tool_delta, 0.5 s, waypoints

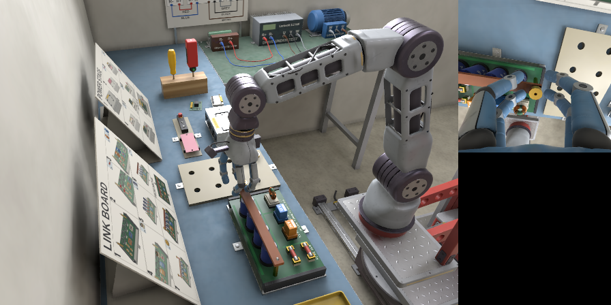R 20 614 652, -6 100 -4, -47 0 88, 33, tips 18 -24 147, 18 24 147, -18 24 147, -18 -24 146. Base. Camera 715, 0 62 79, 100 0 0

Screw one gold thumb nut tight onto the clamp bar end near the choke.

R490484499510500371499t500501500i500500500m500500500r500500500 B500500500
